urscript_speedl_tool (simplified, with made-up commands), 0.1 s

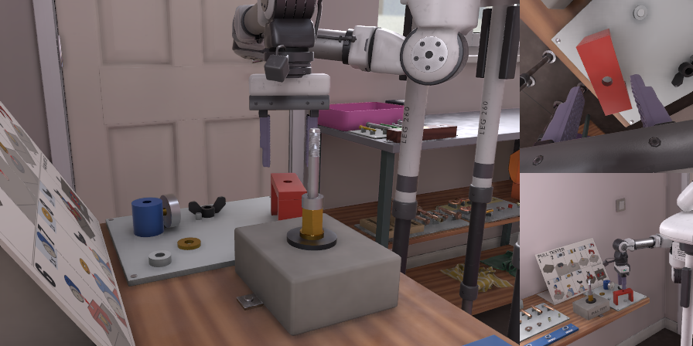R 41 150 662, 1 100 0, -100 1 1, 53. Camera 256, 0 25 97, 100 0 0

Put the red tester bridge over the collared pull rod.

speedl(in_tool([-0.014, 0.002, 0.017, 0.01, 0.01, -0.21]), a=5)
rq_move(133)
